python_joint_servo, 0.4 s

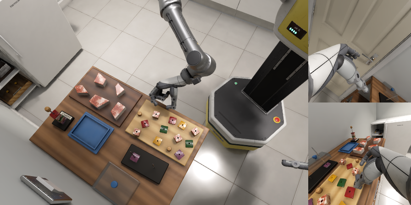R joints 67 55 -73 116 -157 86 -26, 666 -173 64, 60 37 -71, 52 -85 0, 20, tips 16 26 122, 17 76 124, 7 47 80, -11 43 71. L joints 18 17 -4 144 -3 -91 98, 582 281 240, 78 -51 -37, -55 -84 2, 104, tips 9 10 133, 25 -112 135, 7 -113 135, -11 -113 131. Torso joints 706. Camera 862 91 834, -22 -35 -91, -79 61 -5
right.servo_j([1.172, 0.959, -1.276, 2.019, -2.736, 1.497, -0.452])
right.gripper.move(0.020)
right.move_thumb(0.016, 0.026, 0.122)
right.move_index(0.017, 0.076, 0.124)
right.move_middle(0.007, 0.047, 0.080)
right.move_ring(-0.011, 0.043, 0.071)
left.servo_j([0.314, 0.303, -0.070, 2.520, -0.055, -1.586, 1.713])
left.gripper.move(0.104)
left.move_thumb(0.009, 0.010, 0.133)
left.move_index(0.025, -0.112, 0.135)
left.move_middle(0.007, -0.113, 0.135)
left.move_ring(-0.011, -0.113, 0.131)
torso.move(0.706)

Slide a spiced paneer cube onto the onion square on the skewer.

right.servo_j([1.160, 0.897, -1.281, 1.901, -2.757, 1.482, -0.448])
right.move_thumb(0.015, 0.026, 0.122)
